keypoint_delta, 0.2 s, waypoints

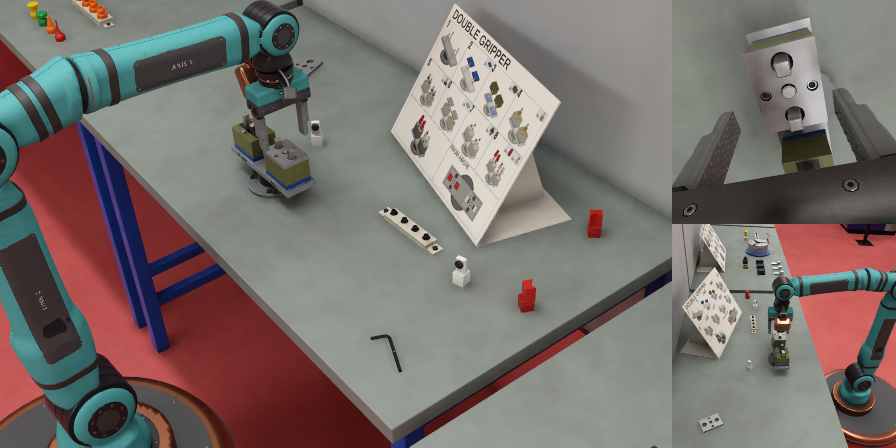R -179 983 1535, 0 100 0, -83 0 -56, 76. Base. Camera 1119, -5 62 79, 100 8 0

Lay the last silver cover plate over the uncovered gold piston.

R502482564506501489493501512 B500500500
